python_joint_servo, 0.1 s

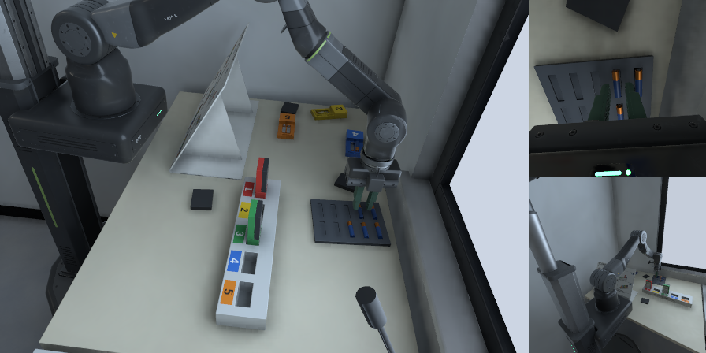R joints 2 74 50 0 56 -102, 729 -87 36, 0 0 -100, 98 17 0, 20. Torso joints 536. Base. Camera 593 -806 675, -11 76 -64, 98 19 5
arm.servo_j([0.034, 1.289, 0.874, 0.004, 0.979, -1.781])
arm.gripper.move(0.020)
torso.move(0.536)
base.move(0.000, 0.000, 0.000)

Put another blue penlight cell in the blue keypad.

arm.servo_j([0.034, 1.291, 0.876, 0.004, 0.975, -1.781])
